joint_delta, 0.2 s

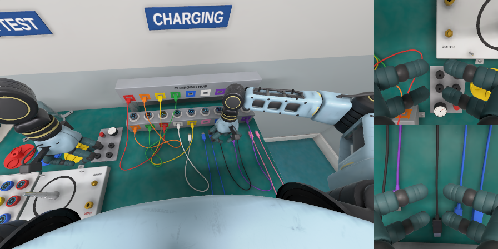R joints 80 56 -97 119 90 -86 -29, 344 -190 825, -24 -1 -97, -4 100 0, 14, tips 19 -15 109, 19 15 109, -19 15 109, -19 -15 109. L joints 102 92 -95 140 104 -102 -40, 269 303 944, -20 0 -98, 0 100 0, 14, tips 19 15 109, 19 -15 109, -19 -15 109, -19 15 109. Torso joints 645. Base. Head -6 57. Camera 122 -5 1331, 53 -5 -84, -10 -100 0

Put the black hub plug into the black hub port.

R494497498499495508501501t500500500i500500500m500500500r500500500 L500501500500500500499499t500500500i500500500m500500500r500500500 B500500500
